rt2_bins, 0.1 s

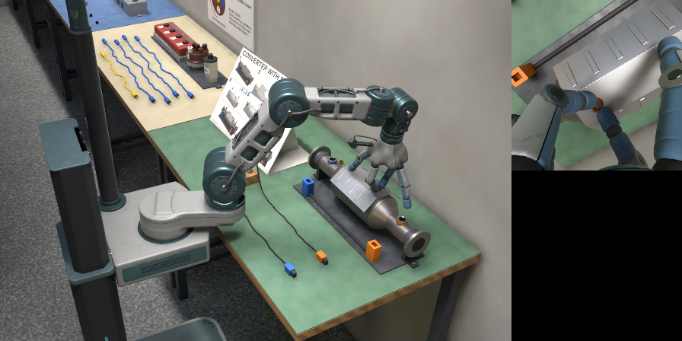R 629 -172 153, -3 9 -100, 95 31 0, 8, tips 0 -14 157, 99 0 156, 0 14 157, -98 0 156. Base. Camera -210 -1246 1118, 33 75 -57, 92 -40 0

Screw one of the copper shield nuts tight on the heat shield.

0 127 128 128 126 128 86 255 128 128 128 128 128 128 128 128 128 128 128 128 128 128 128
